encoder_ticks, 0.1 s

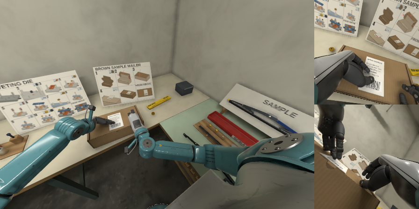R joints 24 22 -53 104 -60 -61 84, 557 -123 105, 79 -9 -60, 60 -8 80, 14, tips 15 32 123, 21 61 126, 4 61 125. L joints 63 21 -68 83 42 -53 105, 596 -12 99, 3 -77 -64, -86 -35 38, 7, tips 15 -29 124, 16 -59 124, 7 -43 74. Torso joints 307. Base. Head -31 42. Camera 138 -43 570, 64 -38 -67, -51 -86 0
2324,2299,1445,3227,1370,1354,3000,14,15,32,123,21,61,126,4,61,125,2763,2284,1278,2988,2531,1442,3247,7,15,-29,124,16,-59,124,7,-43,74,307,0,0,2048,1696,2525

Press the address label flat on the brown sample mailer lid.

2322,2297,1442,3216,1370,1356,3004,35,13,11,125,21,61,126,4,61,125,2765,2283,1277,2980,2536,1440,3243,13,15,-29,124,13,-72,126,7,-43,74,307,0,0,2048,1697,2525
